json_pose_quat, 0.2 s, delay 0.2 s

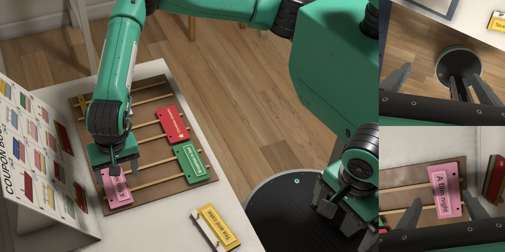R 657 -162 60, -1 0 -100, 98 -19 -1, 74. L 401 279 233, 0 0 -100, 0 -100 0, 110. Base. Camera 905 539 1059, -36 -56 -75, -84 54 0
{"right": {"position": [0.657, -0.162, 0.060], "rotation": [0.002, -0.771, -0.636, 0.004], "gripper": 0.074}, "left": {"position": [0.401, 0.279, 0.233], "rotation": [0.000, -1.000, 0.000, 0.001], "gripper": 0.110}, "base": [0.000, 0.000, 0.000]}

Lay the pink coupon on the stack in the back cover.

{"right": {"position": [0.663, -0.173, 0.050], "rotation": [-0.001, -0.778, -0.628, 0.003]}}
